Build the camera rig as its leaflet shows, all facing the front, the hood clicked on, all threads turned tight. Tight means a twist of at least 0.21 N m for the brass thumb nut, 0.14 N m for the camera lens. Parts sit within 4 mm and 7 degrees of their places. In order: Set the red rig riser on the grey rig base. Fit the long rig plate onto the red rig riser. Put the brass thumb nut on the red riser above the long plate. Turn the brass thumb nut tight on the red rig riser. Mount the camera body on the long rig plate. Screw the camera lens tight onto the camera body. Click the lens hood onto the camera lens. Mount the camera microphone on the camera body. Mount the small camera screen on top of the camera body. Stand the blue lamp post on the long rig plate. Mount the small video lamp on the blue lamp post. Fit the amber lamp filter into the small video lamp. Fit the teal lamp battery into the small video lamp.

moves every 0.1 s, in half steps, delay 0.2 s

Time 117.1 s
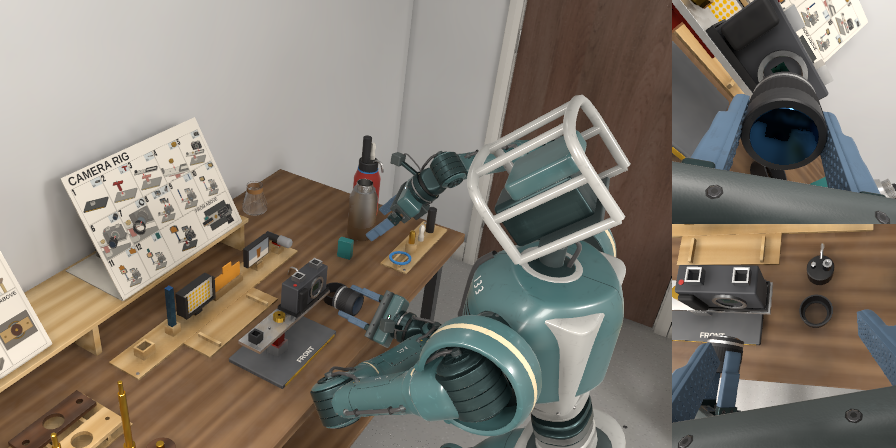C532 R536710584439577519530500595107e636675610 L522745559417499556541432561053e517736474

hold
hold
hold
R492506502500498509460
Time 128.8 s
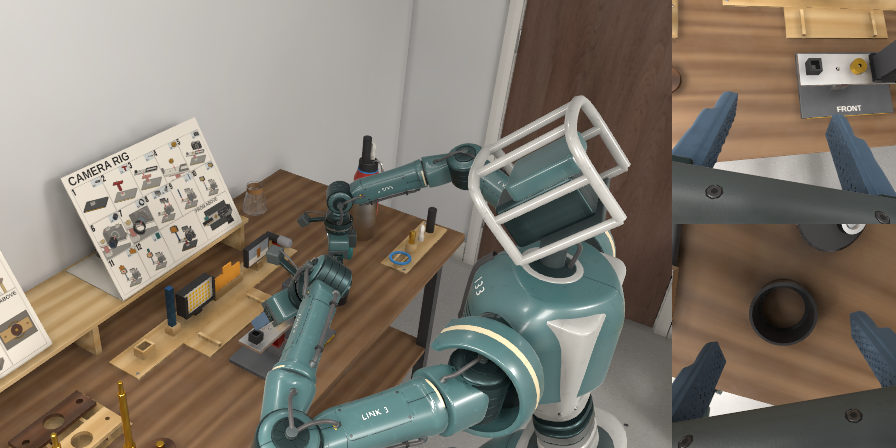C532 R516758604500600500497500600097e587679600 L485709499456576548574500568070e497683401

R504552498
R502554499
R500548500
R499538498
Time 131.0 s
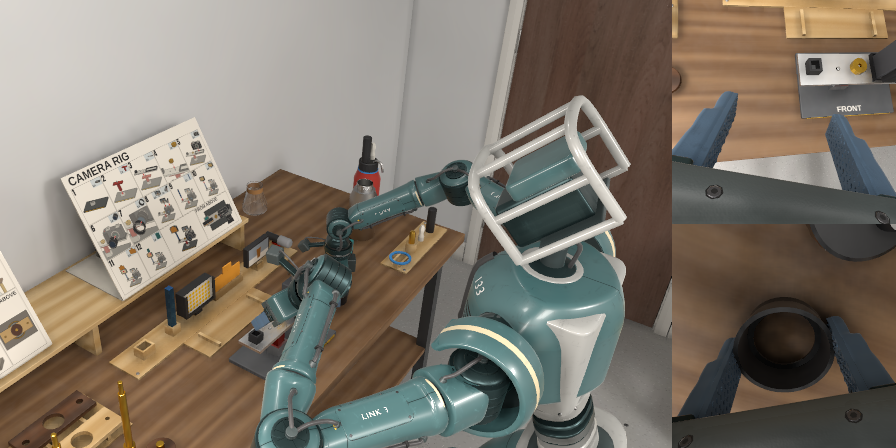C532 R517776604500600500496500600064e584689598 L485709500456576548574500568070e497683401

R512462489491512491500 L472526558547504524500
R524454478479526482500 L477522563553508526500
R537452464470538473500 L485516556553510526500
R546450450458546464500 L495512553552516524500
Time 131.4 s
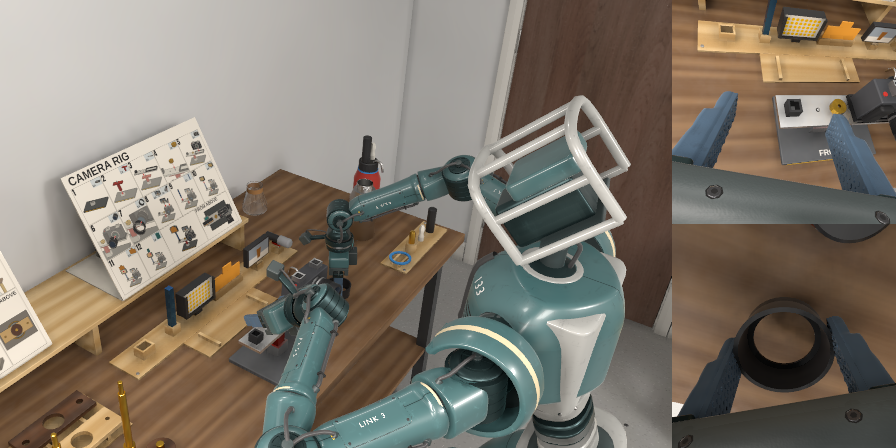C532 R519770602504600495503505600064e585686599 L480714510448553567576492565070e498689399

R548450438449552457500 L504510553549524523500
R549448430445556453500 L511514558541536525500
R546444430445554448500 L519520565530548527500
R542442431443552445500e510524506 L524524573514562529500
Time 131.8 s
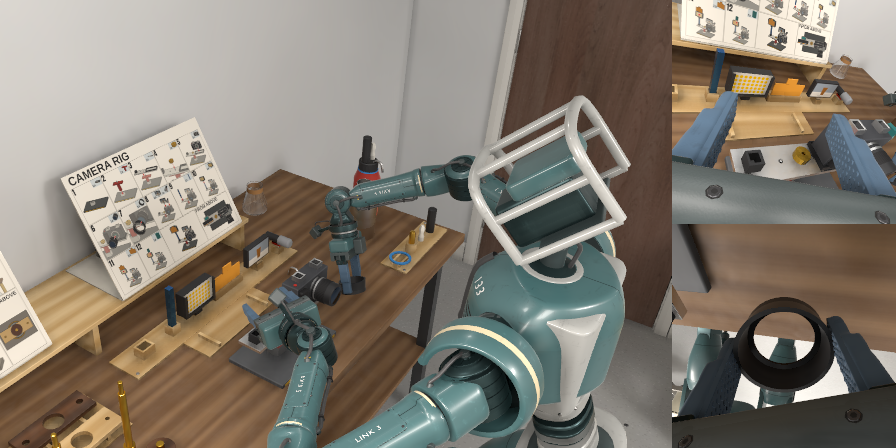C532 R528759590520588458542531585064e587686600 L480716522454516587586485548070e500702398

R538444436442550443500e516526509 L524524578496574530500
R532448446443546445500 L521518577480576527500e460488581
R526452452443542445500 L522514574469572522500
R522454456443538445500 L524518569451564520500e448434615
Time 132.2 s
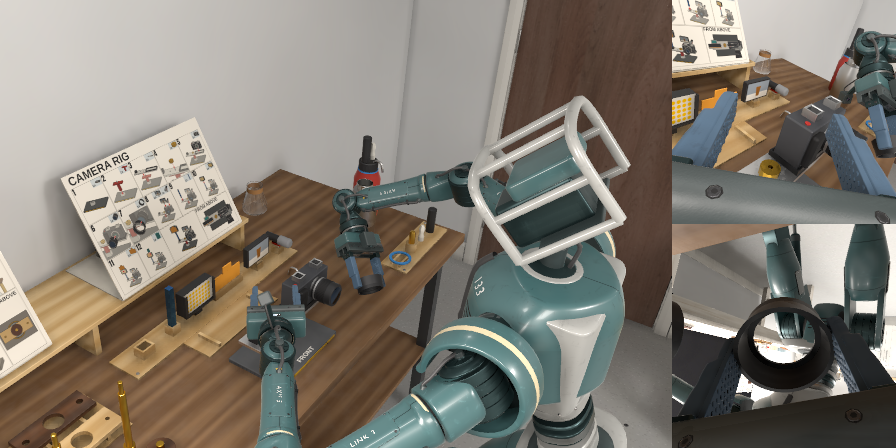C532 R537747575524551418582534545064e590691602 L484722538498505600600502502070e500714406

R518452458439538442500 L523518567435554519500e454410634
R512450464436536441500 L523520563425540520500
R507450471435534442500 L522514554425524525500
R503452476435532442500 L517506541439512526500
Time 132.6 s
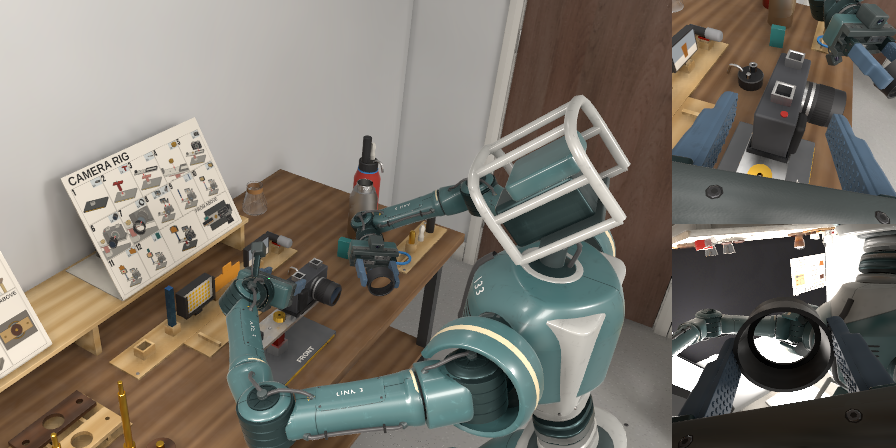C532 R541737566508502400599507508064e599699605 L489726553537545581590506456070e489701431

R500456479433528443500 L509498525459504520500
R493462483429524445500e552526504 L504498511477500512500
R489470488427520444500e546524500
R488478491425516445500e539526497 L501500502498500501500
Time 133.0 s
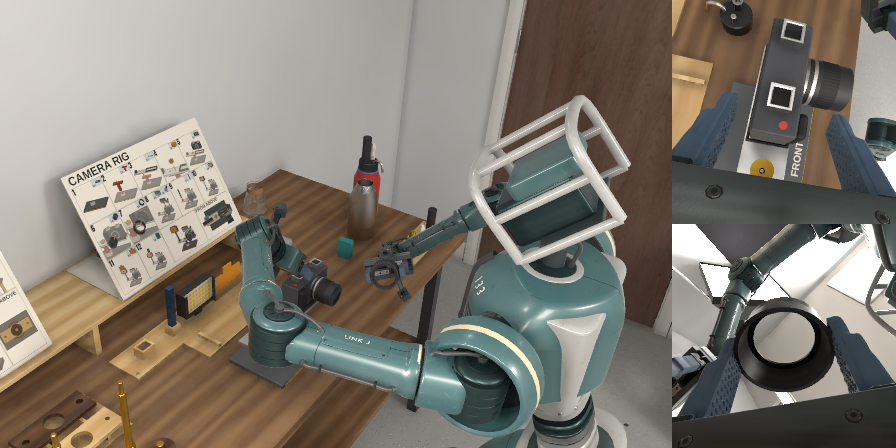C532 R541727561477456413593465493064e613706607 L493727561532578554585501448070e490682456

R487486493422514449500e532532492
R485498497420512453500e521536489
R481508499419508455500
R475516500416506459500
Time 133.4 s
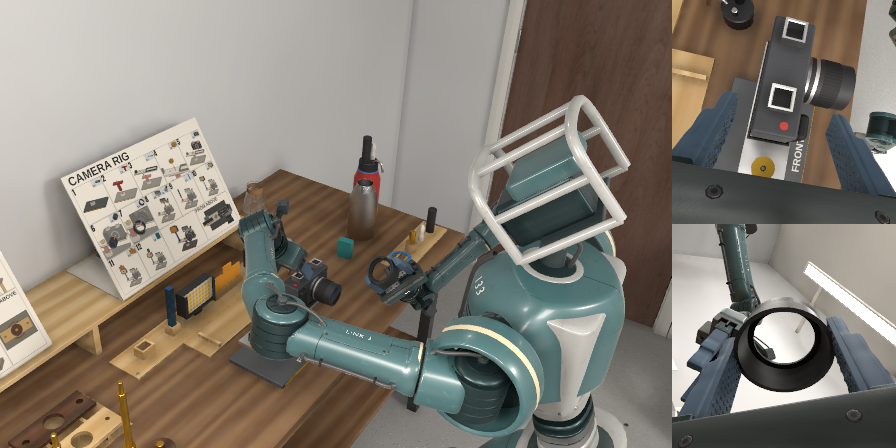C532 R539723559445431453573433514064e621712606 L493726561531580552585501448070e491680458

R474524503414508463500
R474534507413508465500e487550473
R472542511412510468500e484548470
R471546509413510470500e483548468
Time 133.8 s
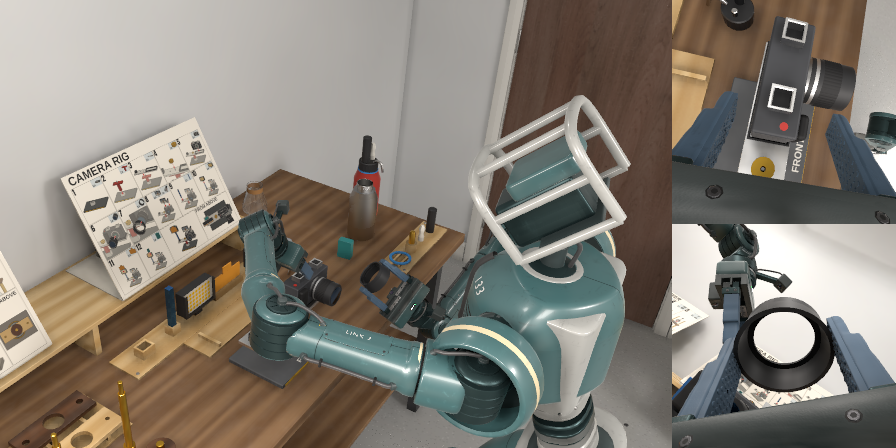C532 R534727559426433495556434549064e622722602 L493726561531580552585501448070e491680458

R473550508411510471500e483544468
R475548504415510473500e484538470
R480546497420508478500e486532471
R486538492435506481500e490524478
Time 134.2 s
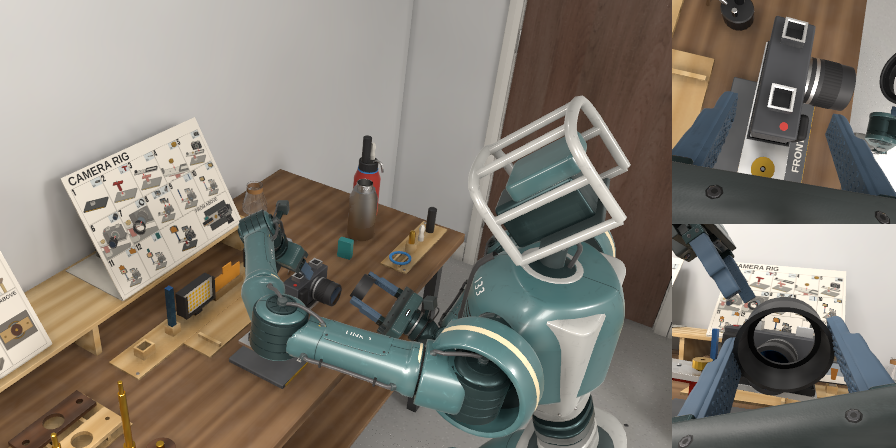C532 R528738561415467541550473582064e619733596 L493727561531580552585501448070e491681458

R492528493455504488500e492514486
R495516496476502493500
hold
hold
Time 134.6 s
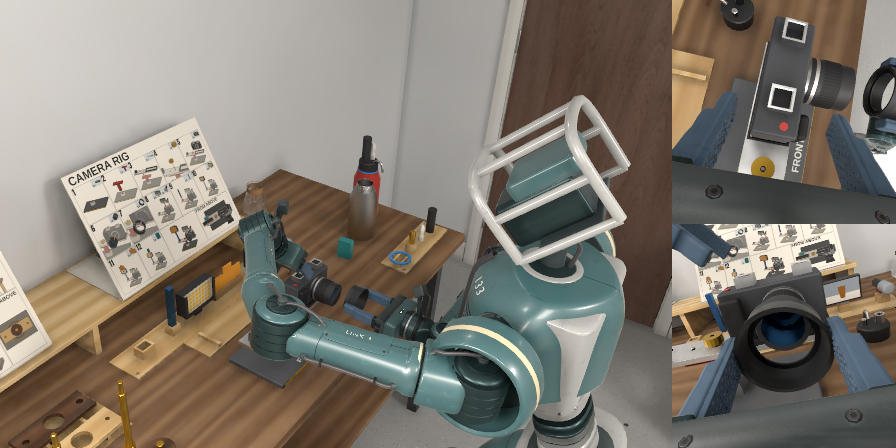C532 R525744559415496552552502585064e616738590 L493726561531580552585501448070e491680458

R500498500500500500500
hold
hold
L503508505
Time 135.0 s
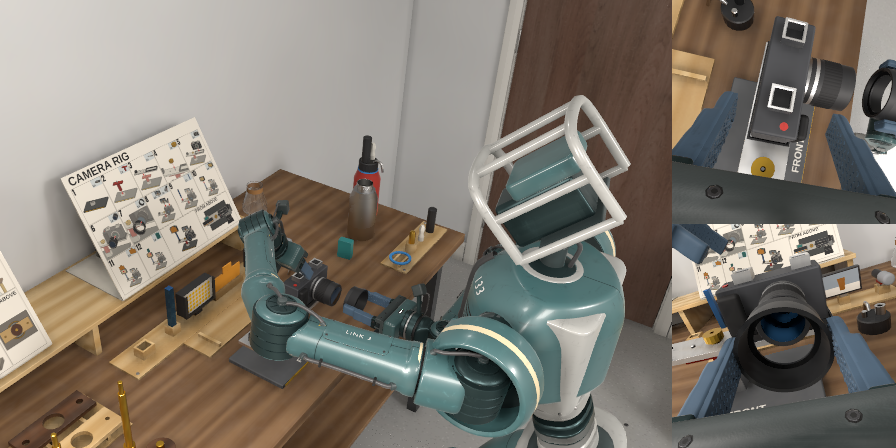C532 R525745559415499553553505585064e616738590 L493726561531580552585501448070e491680458

L506518511
L510532519
L513540527
L515542528
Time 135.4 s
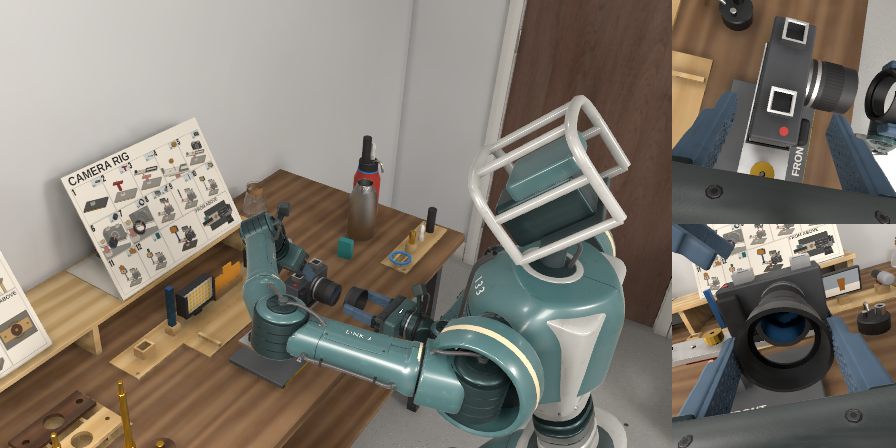C532 R525745559415499553553504585064e616738590 L494729563531580552585501448070e491681459

L513538525
L510526518
L505516509
hold
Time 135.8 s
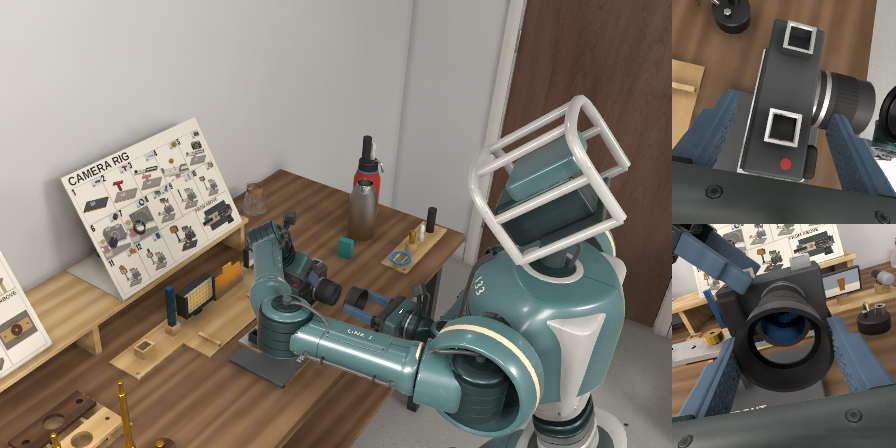C532 R525745559415499553553504585064e616738590 L496737568531580552585501448070e493686465

L501502502
L501500502500502500460
L500500500500502500460
L499500498500500500460
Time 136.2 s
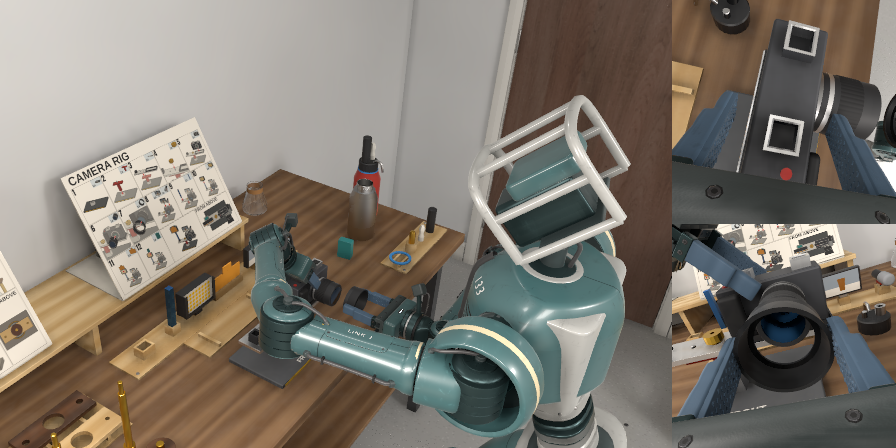C532 R525745559415499553553504585064e616738590 L497739569531580552585501448070e493687466

L499498498500498500468
hold
hold
hold
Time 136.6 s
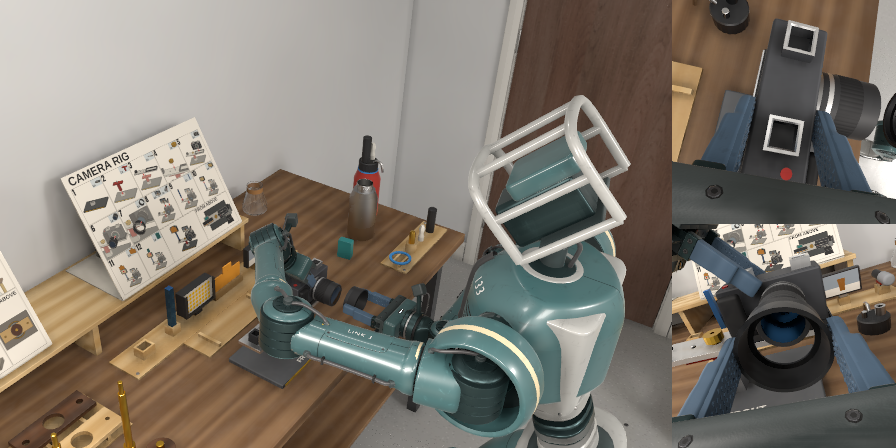C532 R525745559415499553553504585064e616738590 L497739569531580552585501447045e493687466

hold
hold
hold
L499498503
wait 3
R495504503
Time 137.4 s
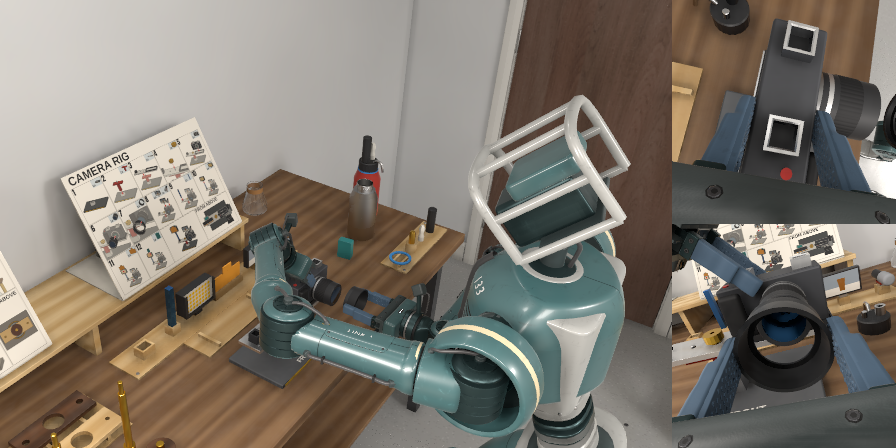C532 R525745559415499553553504585064e616738590 L497739569531580552585501447045e494687467

R488506507501498497500
R476506511
R469506514503498496500
R469504514
R474500514
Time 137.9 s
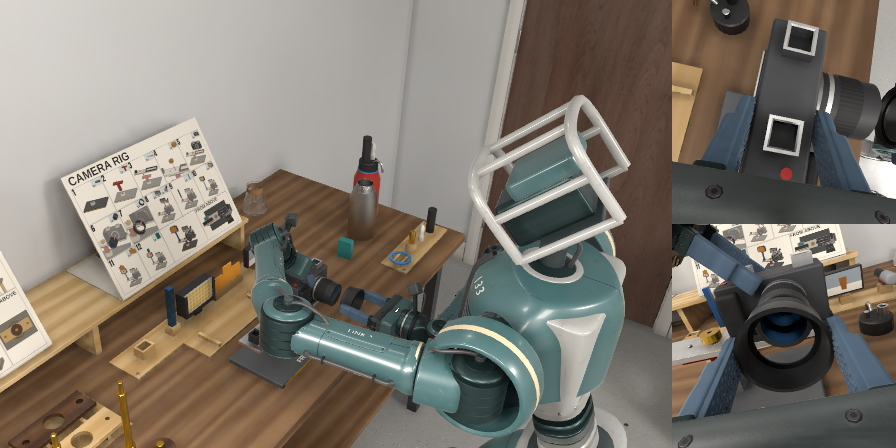C532 R522746561415500552552503585064e615738591 L497739569531580552585501447045e494687467

R480500513 L502498499
R483500511 L504498498
R486500508 L507498496498500496500
R484500509e489492504 L512498493494502494500
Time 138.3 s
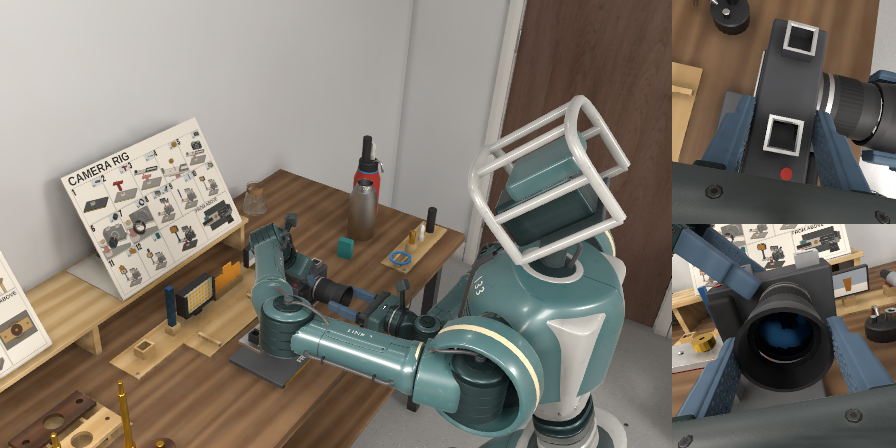C532 R517746564414500552552502586064e613737591 L497739569531580552585501448045e493687466

R482500512 L519498492493502492500
R478500514 L524498489492502489500
R478500514 L527498487
R478500514 L530498488491506487500
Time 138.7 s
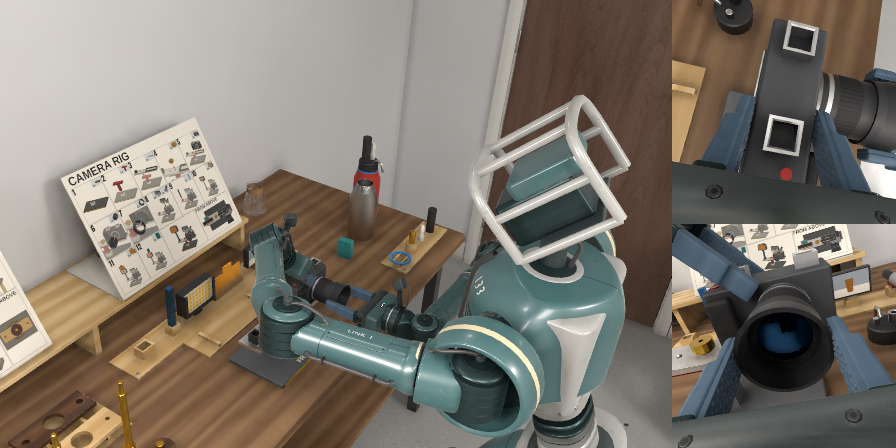C532 R515746564414500551551502586064e612736591 L496739569530579553586502449045e493687466

hold
R479500511
hold
hold
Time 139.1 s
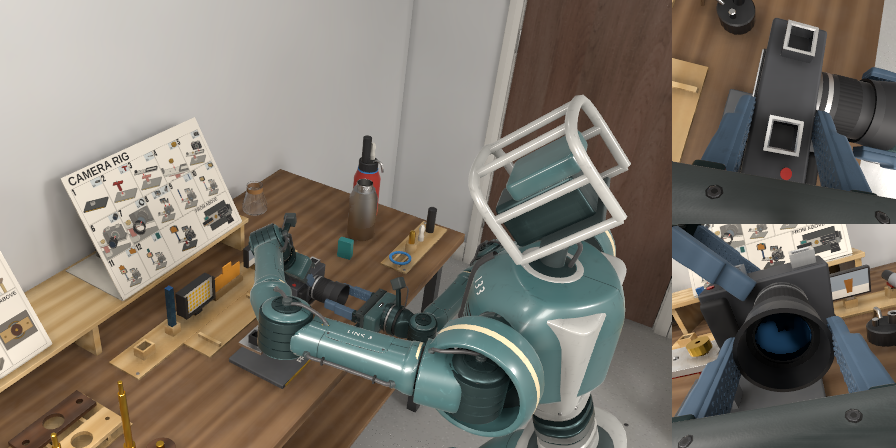C532 R515746565414501552552502586064e612736591 L496738569529579554586502450045e493687465

R482500510 L526502493492506489500
R486500508 L521504497493506492500
R493500504 L516504500495506496500
R497500499 L510504501498506496500
R501498497 L506502503499506498500
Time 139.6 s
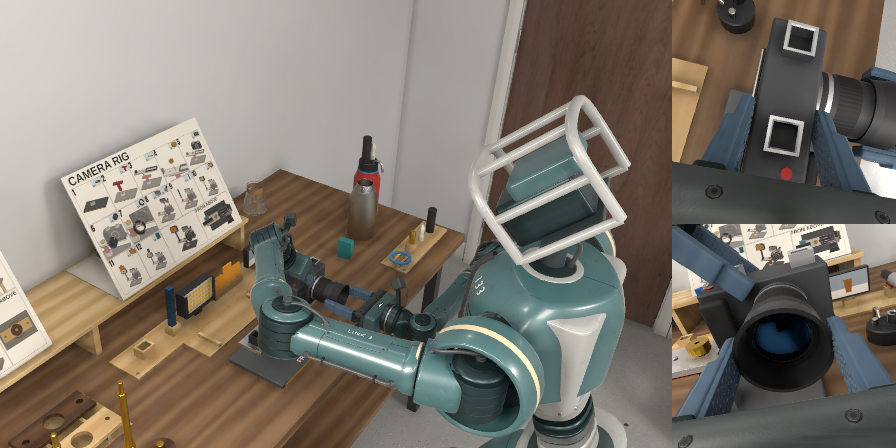C532 R515747565415501552552502585064e612736591 L496738569529580553586502450045e493686465

R503498496
R503498496
hold
hold
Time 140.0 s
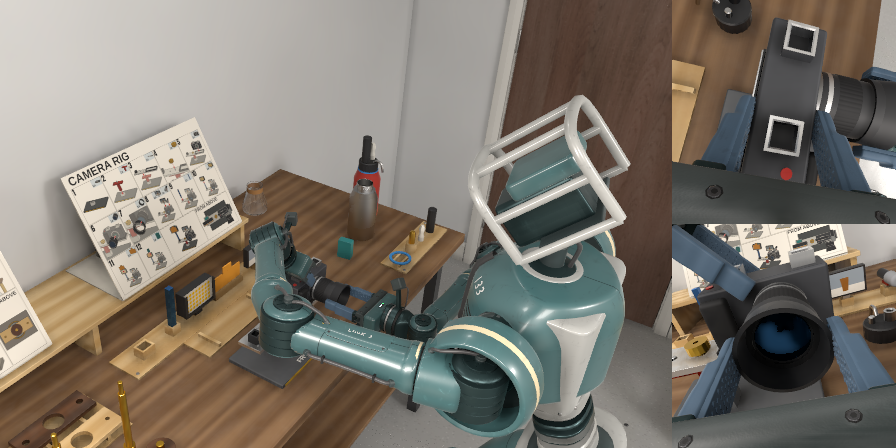C532 R515747565415501553553503585064e612737591 L497738569530580552585501448045e493687466

hold
R502498495
hold
R503498494
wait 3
R502498495501494502521 L499500503503502501521
